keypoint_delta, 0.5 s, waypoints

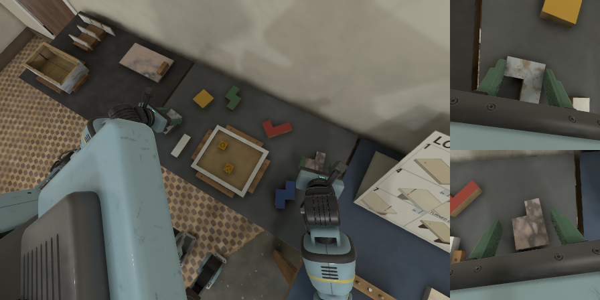R 213 690 165, 22 69 69, 95 0 -30, 75. L -273 724 371, 37 82 43, 76 0 -65, 58. Base. Camera 746, -10 95 30, 99 10 0

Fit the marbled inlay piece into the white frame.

R500500500 L500481498496498507510498495 B500500500
